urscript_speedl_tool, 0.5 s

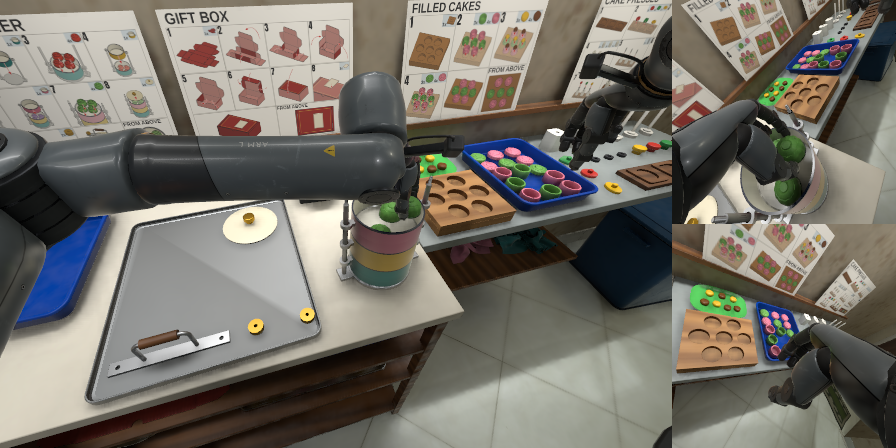R 411 250 442, 1 100 0, 40 0 92, 42, tips 17 18 124, 26 76 125, 6 76 125, -13 40 67. L 124 321 395, 18 98 -8, -31 -2 -95, 23, tips 17 -19 123, 26 -74 125, 6 -44 68, -13 -41 61. Base. Head -7 43. Camera 511, 0 69 73, 100 0 0

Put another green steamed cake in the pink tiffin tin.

speedl(in_tool([0.000, 0.000, 0.000, 0.00, 0.00, 0.00]), a=5) # right
rq_move(144) # right
set_thumb([0.000, 0.000, 0.000]) # right
set_index([0.000, 0.000, 0.000]) # right
set_middle([0.000, 0.000, 0.000]) # right
set_ring([0.000, 0.000, 0.000]) # right
speedl(in_tool([-0.001, 0.000, 0.004, 0.00, 0.00, 0.00]), a=5) # left
rq_move(232) # left
set_thumb([0.000, 0.000, 0.000]) # left
set_index([0.000, 0.000, 0.000]) # left
set_middle([0.000, 0.000, 0.000]) # left
set_ring([0.000, 0.000, 0.000]) # left
set_base([0.000, 0.000, 0.000])
set_head([0.00, 0.00])
